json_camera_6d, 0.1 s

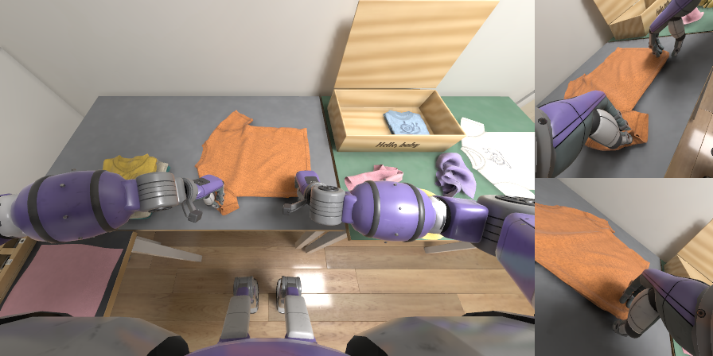R 108 48 597, 0 44 90, -3 -90 44, 33, tips 15 23 124, 21 71 126, 4 71 126, -13 72 122. L -155 78 563, 1 61 80, -47 71 -53, 0, tips 16 -38 125, 21 -51 126, 6 -48 126, -12 -47 122. Base. Head 0 62. Camera 571, 0 -47 -88
{"right": {"position": [0.108, 0.048, 0.597], "rotation": [-0.999, 0.031, -0.012, -0.033, -0.898, 0.439], "gripper": 0.033, "thumb": [0.015, 0.023, 0.124], "index": [0.021, 0.071, 0.126], "middle": [0.004, 0.071, 0.126], "ring": [-0.013, 0.072, 0.122]}, "left": {"position": [-0.155, 0.078, 0.563], "rotation": [0.884, 0.366, -0.292, -0.468, 0.707, -0.531], "gripper": 0.000, "thumb": [0.016, -0.038, 0.125], "index": [0.021, -0.051, 0.126], "middle": [0.006, -0.048, 0.126], "ring": [-0.012, -0.047, 0.122]}, "base": [0.000, 0.000, 0.000], "head": [-0.001, 1.083]}

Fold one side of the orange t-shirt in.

{"right": {"position": [0.108, 0.051, 0.603], "rotation": [-0.999, 0.031, -0.013, -0.034, -0.898, 0.438], "gripper": 0.033, "thumb": [0.015, 0.023, 0.124], "index": [0.021, 0.071, 0.126], "middle": [0.004, 0.071, 0.126], "ring": [-0.012, 0.072, 0.122]}, "left": {"position": [-0.155, 0.078, 0.563], "rotation": [0.884, 0.366, -0.292, -0.468, 0.706, -0.531], "gripper": 0.001, "thumb": [0.020, -0.074, 0.107], "index": [0.019, -0.029, 0.115], "middle": [0.005, -0.037, 0.120], "ring": [-0.012, -0.046, 0.121]}, "base": [0.000, 0.000, 0.000], "head": [-0.001, 1.082]}
